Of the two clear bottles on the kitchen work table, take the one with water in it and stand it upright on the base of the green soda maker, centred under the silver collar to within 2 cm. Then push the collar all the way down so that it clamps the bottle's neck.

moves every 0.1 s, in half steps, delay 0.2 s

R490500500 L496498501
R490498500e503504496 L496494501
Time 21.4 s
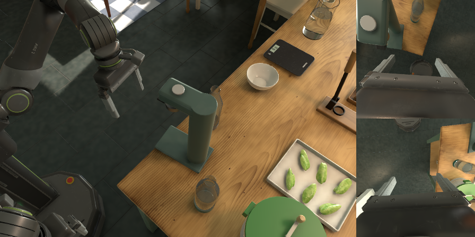C559 R435663270500600500567500574110e368634284 L462666368520595476452488413110e408626439

R490490500e502490500 L496486501e503486496
R489478502e502480500 L496476501e503474496
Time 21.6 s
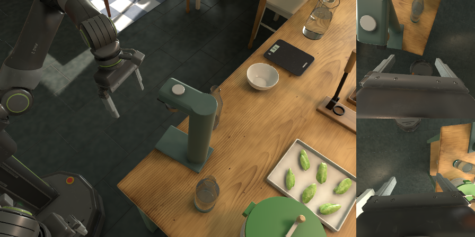C559 R435663270500600500567500574110e368635283 L462665368519595476451488413110e408626439

R489466502e503474496 L494464501e501462496
R490456500e506474491 L494454501e499452494
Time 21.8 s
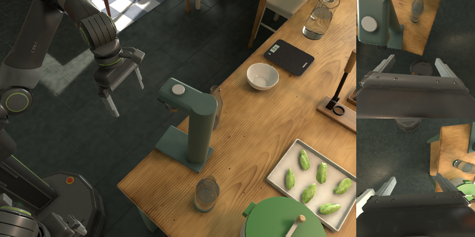C559 R435660270500600500567500574110e368631284 L462663368519595476452488413110e408623439

R492448501e503466492 L496446499e495444491
R492450501e500460498 L496446499e495444491
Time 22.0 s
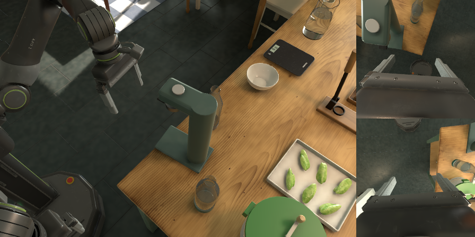C559 R435655270500600500567500574110e368627283 L462658368520595476452488413110e408618439

R490454500e502462498 L494454501e501452494
R492456501e502462498 L496456501e503456496
